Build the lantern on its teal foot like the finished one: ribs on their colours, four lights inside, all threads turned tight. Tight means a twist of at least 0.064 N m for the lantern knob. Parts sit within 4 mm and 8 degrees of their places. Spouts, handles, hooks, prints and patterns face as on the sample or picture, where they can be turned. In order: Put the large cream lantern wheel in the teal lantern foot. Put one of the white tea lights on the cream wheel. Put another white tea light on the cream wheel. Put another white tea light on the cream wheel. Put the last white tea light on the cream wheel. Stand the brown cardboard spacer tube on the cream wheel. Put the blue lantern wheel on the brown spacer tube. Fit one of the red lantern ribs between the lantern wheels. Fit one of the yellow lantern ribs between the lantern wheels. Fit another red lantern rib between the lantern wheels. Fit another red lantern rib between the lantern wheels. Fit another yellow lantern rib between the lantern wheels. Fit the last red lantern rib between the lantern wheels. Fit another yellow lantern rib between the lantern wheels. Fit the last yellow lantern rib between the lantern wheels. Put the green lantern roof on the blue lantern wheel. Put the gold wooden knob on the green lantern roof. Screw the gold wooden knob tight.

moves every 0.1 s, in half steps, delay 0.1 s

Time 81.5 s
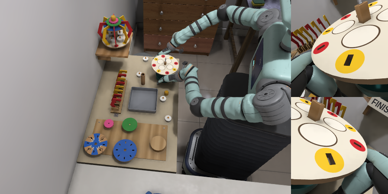C554 R525759500495596471401493491079t515496603i518586605m503587605e612681524 L530760464487594533598508516081t513508604i518414605m504413605e561703380

R501498498t498497501
hold
hold
hold
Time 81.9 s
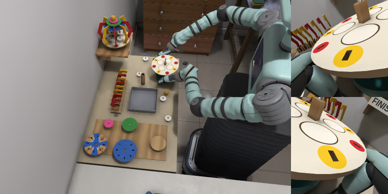C554 R525760500495596472401493491081t513492604i517584606m503587605e612681524 L530761464487594533598508516081t513508604i518414605m504413605e561704381

hold
R503494497 L501496496
R503492495 L500498494
R503492495
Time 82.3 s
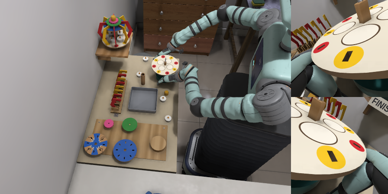C554 R525760500495596472401493491081t512492604i517583606m503587605e612681524 L530761464487594533598508516081t513508604i518414605m504413605e561704380

hold
hold
hold
Rt500499500i500504499m500501500 Lt500499500m500501500
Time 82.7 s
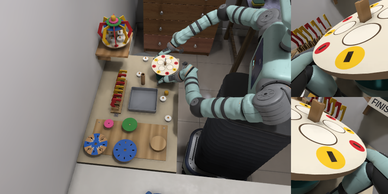C554 R525759500495596471401493491081t512492604i517583606m503587605e612680524 L530761463487594532598508516081t513508604i518414605m504413605e561704380

R500496500t500498499i501506498m500503500 L502496493t500502499i500497499m500498500
R500496506 L502494487
R499490513 L503490482
R498482515 L503482480m500499500
